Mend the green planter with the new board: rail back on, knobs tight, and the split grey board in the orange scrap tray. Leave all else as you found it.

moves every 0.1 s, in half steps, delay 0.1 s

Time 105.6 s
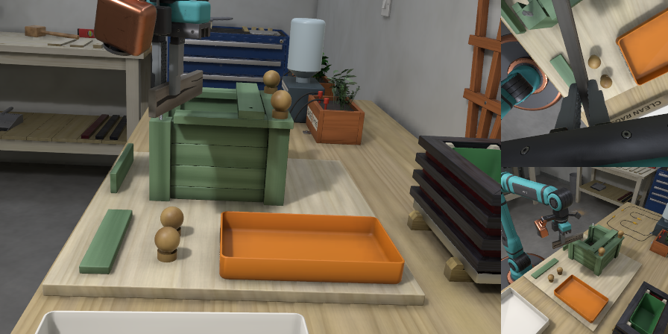C519 R477542444500600501596500471011

R606538405497568500500
R624548435500574500500
R633554458500576500500
R634560475500576500500
R629568486500572500500
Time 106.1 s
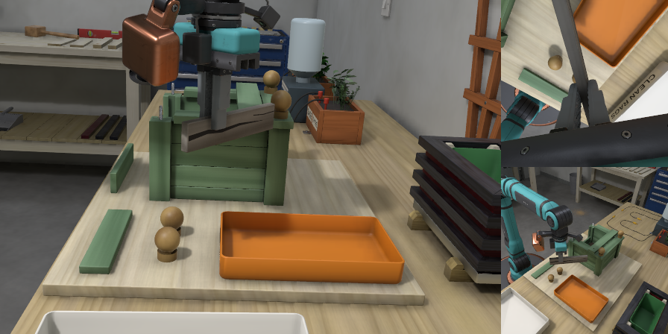C519 R499550426500600500571500430011

R607580492500560500500
R579588496499544498500
R548580497499528498500
R522562499
R507538500
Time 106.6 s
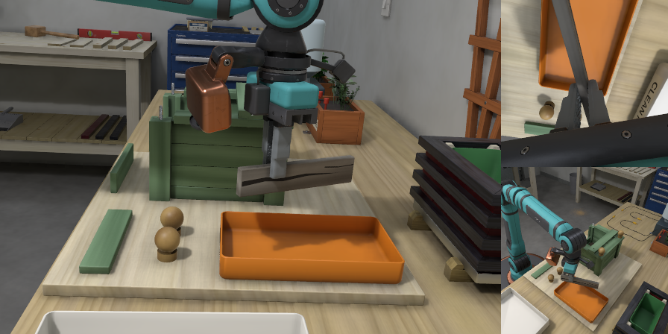C519 R516564424500600500545500411011

hold
hold
R498500501
hold
hold
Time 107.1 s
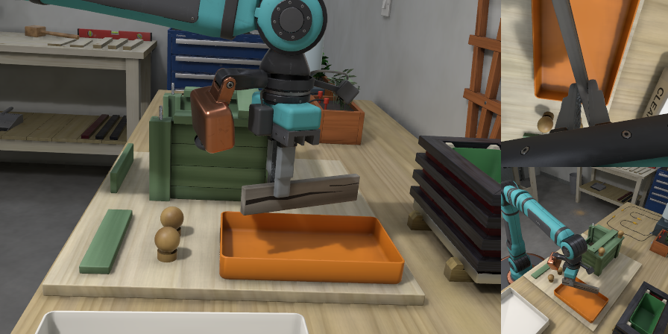C519 R517569424500600500542500409011

hold
R497512500
R496530501
R493560500
R493580500
R496582501
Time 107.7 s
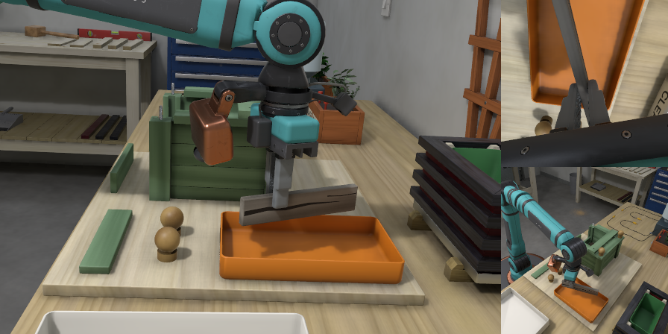C519 R517577424500600500542500409011

R496570501
R497552502
R498536501
R498522501
hold
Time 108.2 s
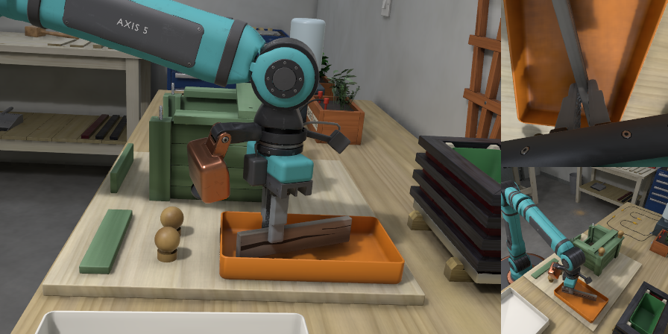C519 R517587424500600500542500409011

hold
R497500500
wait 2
R498500501500500500540
R498500501500500500540
R498498501500500500540
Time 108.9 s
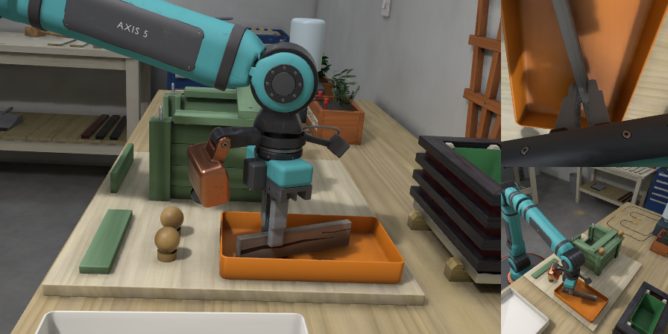C519 R517588424500600500542500409023

R498498501500500500528
hold
hold
R497488500
R497470500
R490444500500494500500
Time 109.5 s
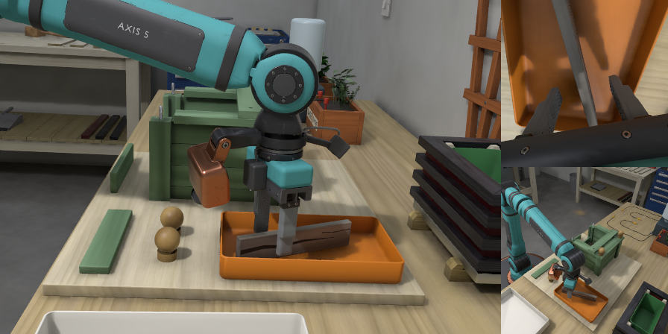C519 R517588424500600500542500409062

R477420502500488500500
R450416507502472499500
R417428510502456499500
R390452513500440500500
R369474516500428500500
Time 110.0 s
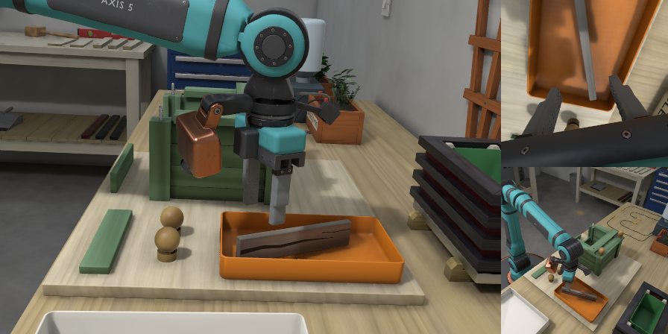C519 R511576425500600500552500415062

R358490517500422500500
R350496517500418500500
R349500518500418500500
R349500518500416500500
R355502516500418500500
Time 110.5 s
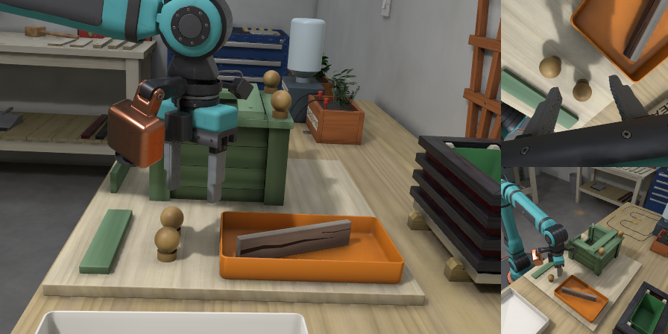C519 R485573428500600500587500451062

R362500516500424500500
R384500512500436500500
R410500510498452501500
R442500506498468501500
hold
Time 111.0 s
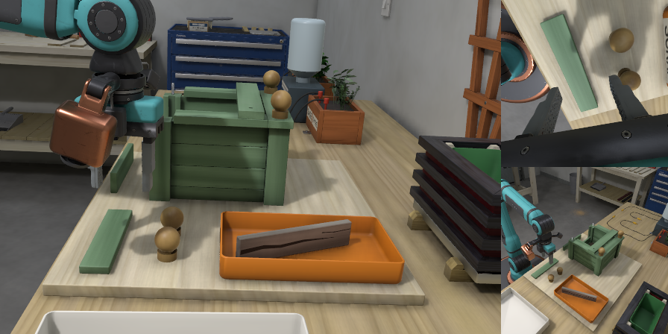C519 R461573431501600501600500497062

R486498501500492500500
hold
hold
hold
R497512500500500500494
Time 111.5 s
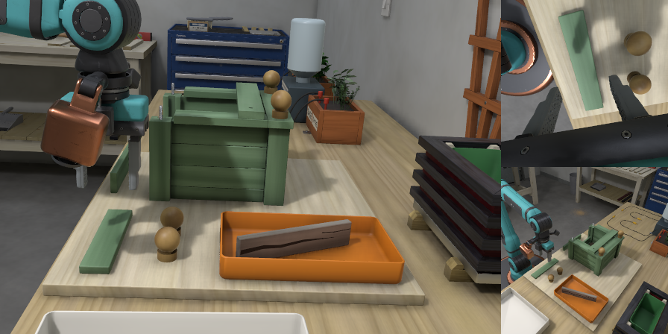C519 R457574432500600500600500504062

R498530497
R496560495
R498584494500498500500
R496592495
R498586497
